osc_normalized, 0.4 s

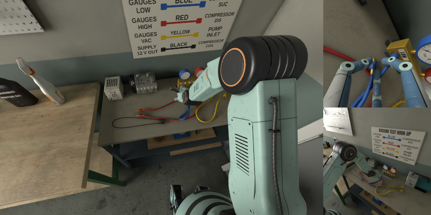R 601 115 45, 71 10 -70, 47 -81 36, 25, tips 0 -21 147, 18 10 147, -18 10 146. Base. Camera 45 215 667, 58 3 -82, 6 -100 0

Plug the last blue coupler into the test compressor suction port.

[-0.007, -0.062, -0.031, 0.021, -0.135, 0.068, 0.58, 0.000, 0.000, 0.000, 0.000, 0.000, 0.000, 0.000, 0.000, 0.000, 0.000, 0.000, 0.000]
